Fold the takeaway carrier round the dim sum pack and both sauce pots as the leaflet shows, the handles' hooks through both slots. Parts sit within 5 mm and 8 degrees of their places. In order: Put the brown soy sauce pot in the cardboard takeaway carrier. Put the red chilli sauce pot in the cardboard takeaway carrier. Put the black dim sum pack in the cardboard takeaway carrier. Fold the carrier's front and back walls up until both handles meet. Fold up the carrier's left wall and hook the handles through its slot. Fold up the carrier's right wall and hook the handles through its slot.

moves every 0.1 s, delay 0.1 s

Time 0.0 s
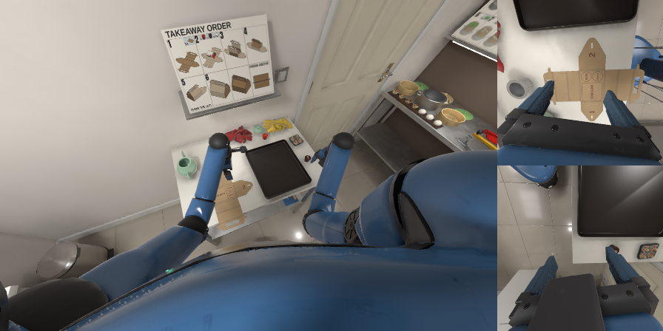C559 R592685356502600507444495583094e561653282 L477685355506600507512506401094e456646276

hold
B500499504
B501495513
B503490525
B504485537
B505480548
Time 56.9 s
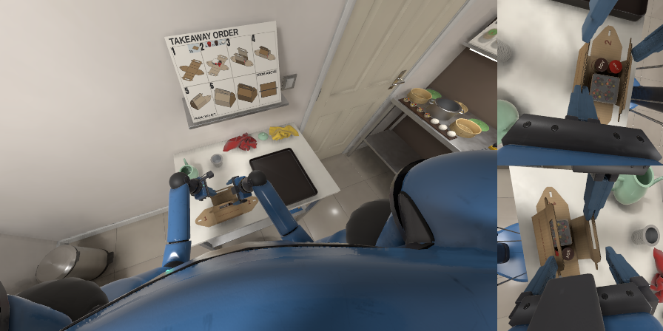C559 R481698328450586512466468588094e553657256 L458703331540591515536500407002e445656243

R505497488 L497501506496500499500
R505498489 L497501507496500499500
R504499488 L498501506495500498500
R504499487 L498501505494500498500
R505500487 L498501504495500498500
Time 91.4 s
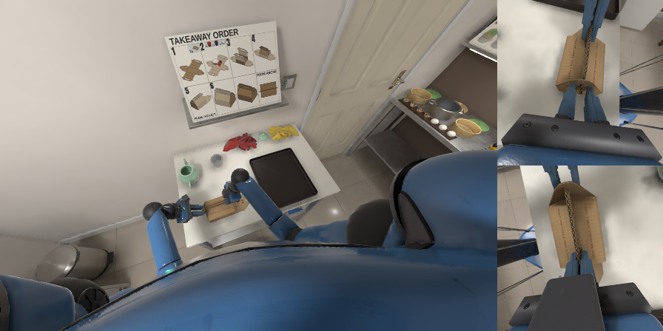C559 R474710322468594488465500594008e544656268 L445711311563574523535500406020e449657230

L500500500
R499499499500500500522 L497500499
hold
hold
hold
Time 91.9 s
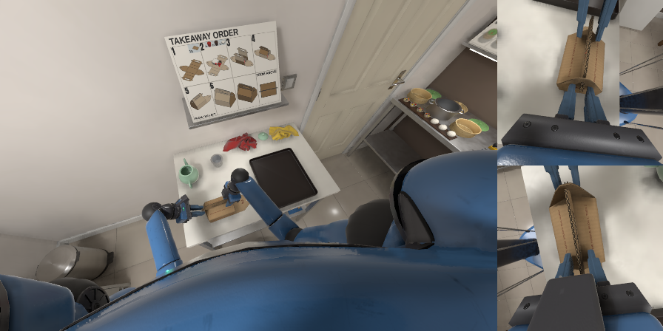C559 R474710322468594488465500594030e544656268 L444711311563574523535500406020e449657230

R500499500 L500499499500500500510
R506488502499500503500 L495495497500500501500
R515473506497500508479 L488489495499500503500
R525472510496500511500 L489478496498500507500
R533481513496500512500 L497467499496500511500
R540496514495500512500 L512470504495500512500
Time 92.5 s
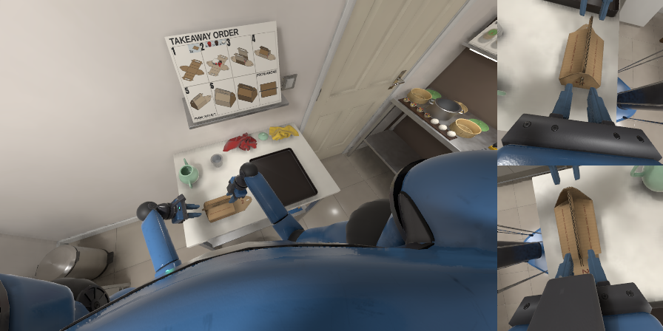C559 R480701325459590485465500594030e547656266 L441706309559578522535500406030e450657229

R544510516496500511500 L527481510495500512500
R540521515497500509500 L534493513496500510500
R533529513497500507500 L534501514497500508500
R526534511498500505500 L528509512498500505500
R520537508499500503500 L521515508
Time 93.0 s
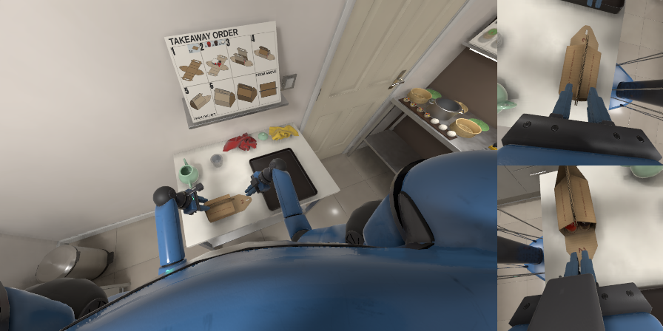C559 R501708332442578478465500594008e549656267 L454697314541590515535500406030e447657229

R517538506499500502500 L512513504
R516537506499500502500
R512526504500500501500
R505510501
hold
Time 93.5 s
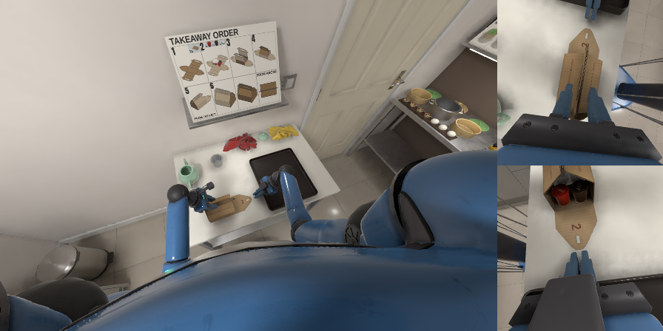C559 R511727336437574476465500594008e551655275 L460702317539591515535500406030e447657229

hold
R500500500
hold
hold
L501504500
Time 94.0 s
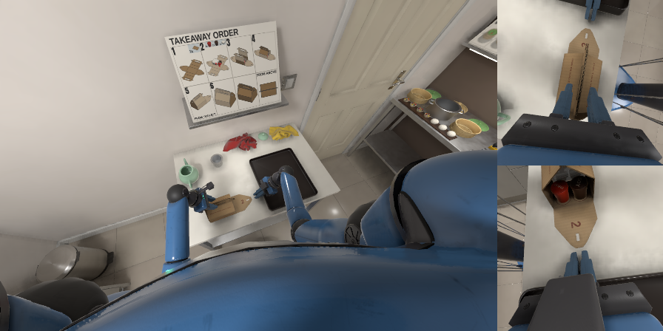C559 R511727336438574477465500594008e551655275 L460702317539591515535500406030e447657229

L501510500500500500483
L500509500
hold
hold
hold
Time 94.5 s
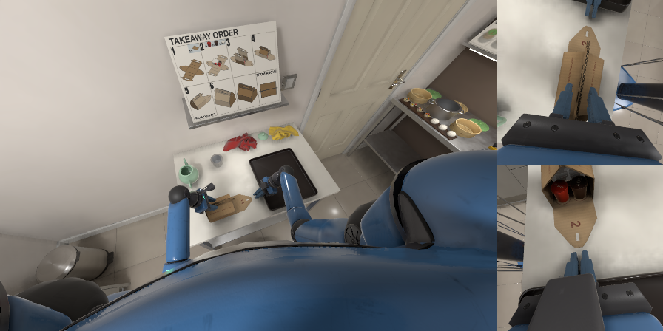C559 R511727336438575477465500594008e551655275 L460705317539591515535500406028e447657229

hold
L500500500500500500496
hold
hold
hold
L500499500500500500491
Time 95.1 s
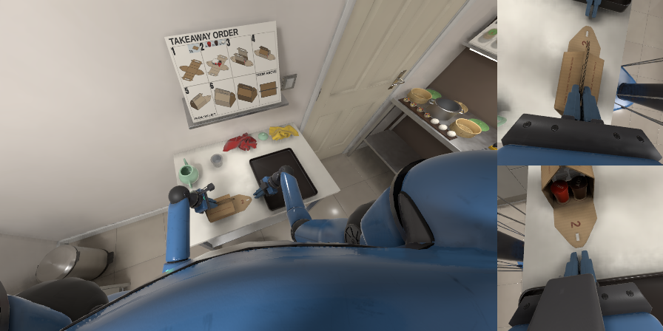C559 R511727336438575477465500594008e551655275 L460705317539591515535500406009e447657229

hold
hold
L500493500
L500483500
L500478499
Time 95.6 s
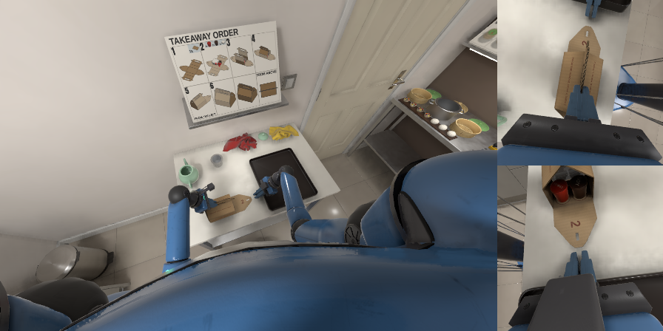C559 R511727336438575477465500594008e551655275 L460704317539591515535500406003e447657229

L500477499
R496499498 L500484500
R490499496
R487500495
R487500495
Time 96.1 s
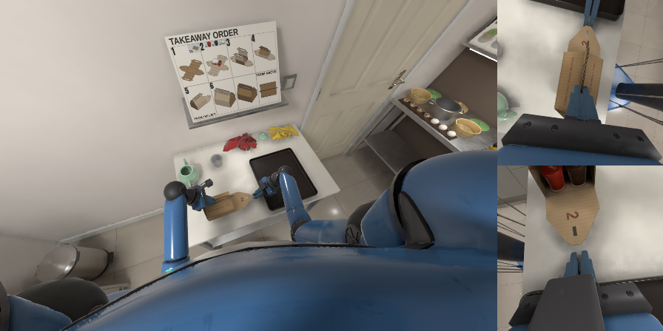C559 R509727335438575476465500594008e550655274 L460695317539591515535500406003e447657230

R491492496
R497481498
R499478499 L501501500
R497480499 L501504500
R492483497 L500508500
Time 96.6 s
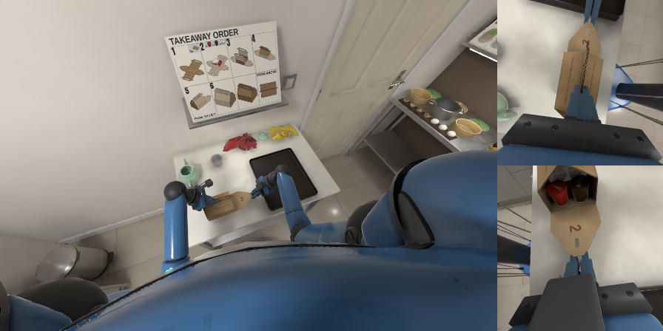C559 R505721334438575477465500594008e550656271 L460695317539591515535500406003e447657230

R488486496 L499512499
R485489494 L500515499
R482492493500500501512 L500516499
R481495492 L500513500
R480497492 L500508500
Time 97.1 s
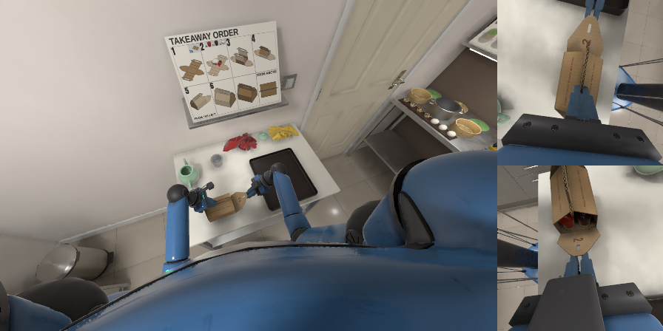C559 R498714331438575477465500594008e550656267 L460702317539591515535500406003e447657229

R481498493 L500503500
R482497493
R487497495
hold
hold
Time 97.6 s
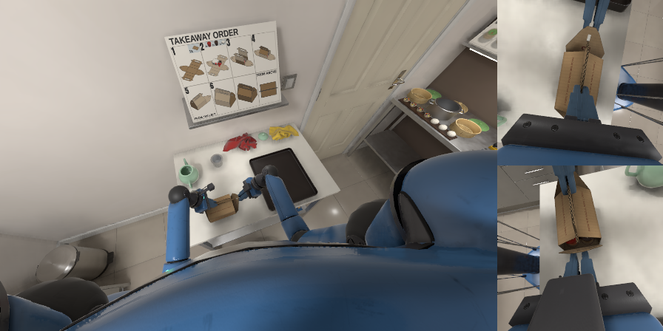C559 R488712327437574477465500594016e549656266 L460705317539591515535500406003e447657229

hold
hold
R500500500
hold
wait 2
R498499499
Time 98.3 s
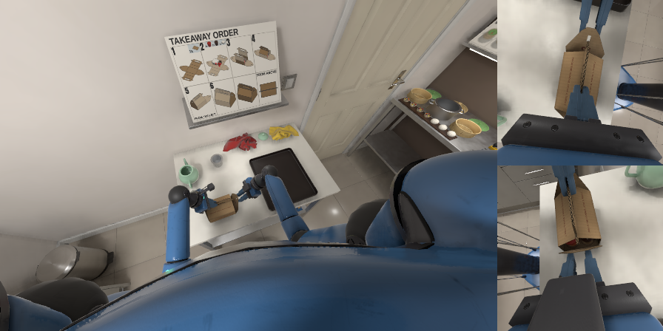C559 R488712327437574477465500594020e549656266 L460705317539591515535500406003e447657229

R496499499
R495499498
R495499498
R495499497
R495499497
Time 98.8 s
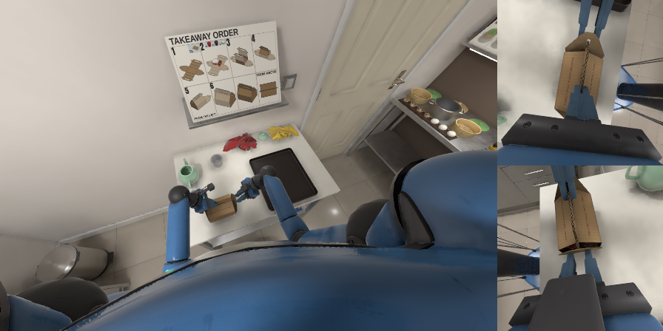C559 R486712327437574477465500594020e549656266 L460705317539591515535500406003e447657229

R495499498
R495499498
R495499498
R494499497
R493499497
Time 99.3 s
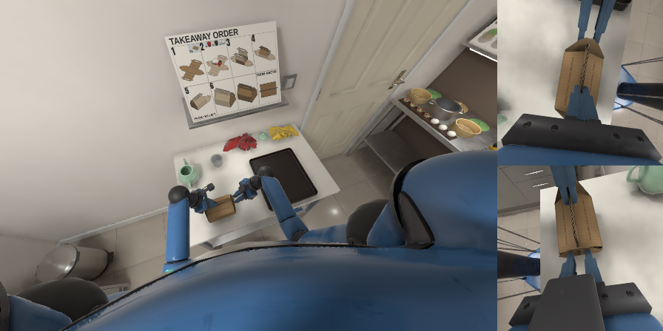C559 R484712326437574477465500594020e549656265 L459705317539591515535500406003e447657229

R493499497
R501500500500500500500 L500499500500500500500
R503500501
hold
hold
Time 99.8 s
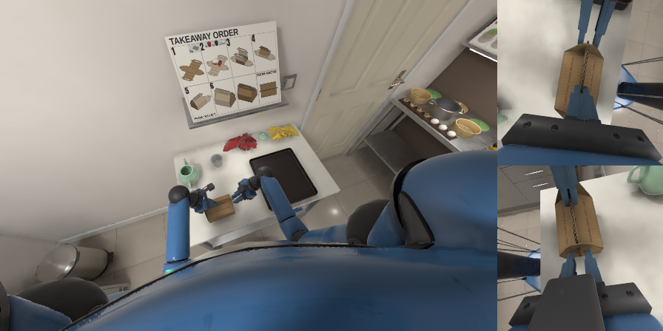C559 R483711325437575477465500594020e549656265 L459705317538591514535500406003e447657229

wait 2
R500499500 L501500499501500499500
R499499499 L502500499
R498499499 L501499500500500499500
R498499499
R498499499499500500500
